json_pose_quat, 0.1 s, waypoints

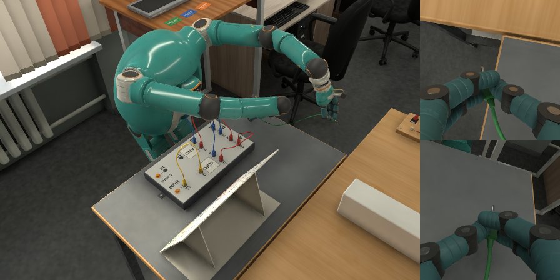R 384 128 48, -71 24 -66, 1 94 34, 0, tips 0 -8 144, 12 -3 142, -12 12 147. L 725 156 164, 33 18 -92, 3 -98 -18, 0, tips 0 8 145, 12 1 143, -12 -12 147. Base. Camera 992 -931 1109, -44 55 -71, 81 58 -5
{"right": {"position": [0.384, 0.128, 0.048], "rotation": [0.382, 0.063, -0.908, -0.161], "gripper": 0.000, "thumb": [0.000, -0.008, 0.144], "index": [0.012, -0.003, 0.142], "middle": [-0.012, 0.012, 0.147]}, "left": {"position": [0.725, 0.156, 0.164], "rotation": [0.093, -0.981, 0.000, -0.171], "gripper": 0.000, "thumb": [0.000, 0.008, 0.145], "index": [0.012, 0.001, 0.143], "middle": [-0.012, -0.012, 0.147]}, "base": [0.000, 0.000, 0.000]}

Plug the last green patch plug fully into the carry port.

{"right": {"position": [0.379, 0.098, 0.116], "rotation": [0.331, 0.121, -0.929, -0.115], "thumb": [0.000, 0.001, 0.141], "index": [0.012, -0.002, 0.143], "middle": [-0.012, -0.003, 0.141]}, "left": {"position": [0.724, 0.156, 0.164], "rotation": [0.094, -0.981, 0.003, -0.167], "thumb": [0.000, -0.001, 0.141], "index": [0.012, 0.003, 0.143], "middle": [-0.012, 0.005, 0.139]}}
